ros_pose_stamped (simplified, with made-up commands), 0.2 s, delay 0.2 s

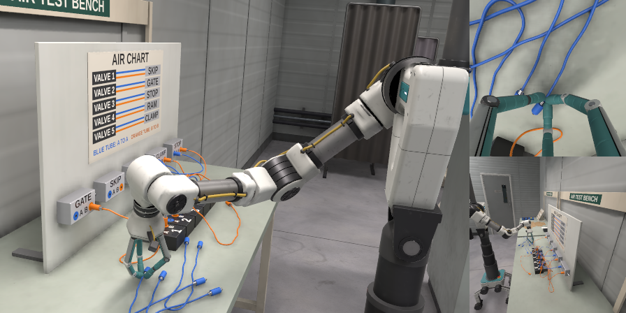R 593 36 28, 16 -26 -95, 98 13 13, 1, tips 0 -11 199, 1 1 199, -6 4 198. Base. Camera 183 948 607, 21 -94 -26, -97 -23 7
pose: {position: {x: 0.5928, y: 0.0356, z: 0.0280}, orientation: {x: 0.657, y: 0.737, z: -0.045, w: 0.149}}
gripper: {position: 0.0007}
thumb: {thumb_x: 0.0000, thumb_y: -0.0111, thumb_z: 0.1987}
index: {index_x: 0.0013, index_y: 0.0011, index_z: 0.1994}
middle: {middle_x: -0.0063, middle_y: 0.0037, middle_z: 0.1978}
base: {forward: 0.0000, left: 0.0000, turn_left: 0.000}

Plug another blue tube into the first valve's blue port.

pose: {position: {x: 0.5935, y: 0.0352, z: 0.0823}, orientation: {x: 0.657, y: 0.737, z: -0.045, w: 0.149}}
gripper: {position: 0.0000}
thumb: {thumb_x: 0.0000, thumb_y: -0.0050, thumb_z: 0.1967}
index: {index_x: -0.0077, index_y: -0.0040, index_z: 0.1954}
middle: {middle_x: -0.0021, middle_y: 0.0006, middle_z: 0.1957}
base: {forward: 0.0001, left: -0.0002, turn_left: 0.000}
